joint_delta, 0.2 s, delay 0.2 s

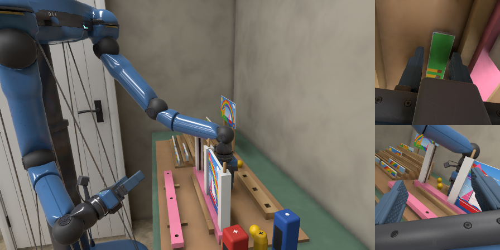R joints 32 -10 90 99 -105 52, 384 -153 192, 31 93 19, 79 -36 49, 94. L joints -9 38 44 0 -82 -55, 639 127 43, 1 0 -100, -90 -44 -1, 40. Torso joints 723. Base. Camera 785 -752 581, -31 91 -29, 95 31 -3

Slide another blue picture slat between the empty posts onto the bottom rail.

L499504473500521502500 B500500500
